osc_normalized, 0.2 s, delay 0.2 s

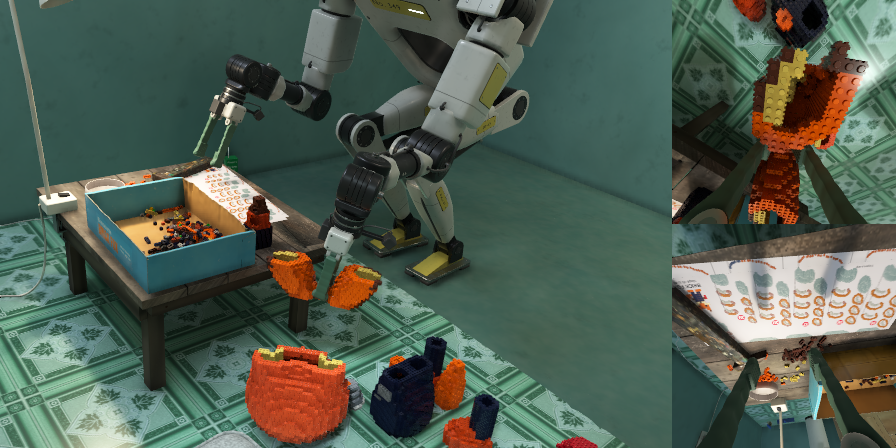R 662 -230 390, 43 0 -91, 0 100 0, 76. L 725 360 305, 11 -18 -98, 82 57 -1, 24. Camera 1496 1226 1017, -61 -67 -43, -77 64 9

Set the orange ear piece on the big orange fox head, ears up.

[0.000, 0.000, 0.000, 0.000, 0.000, 0.000, -0.23, 0.187, 0.099, -0.081, -0.002, 0.014, 0.082, 0.67]
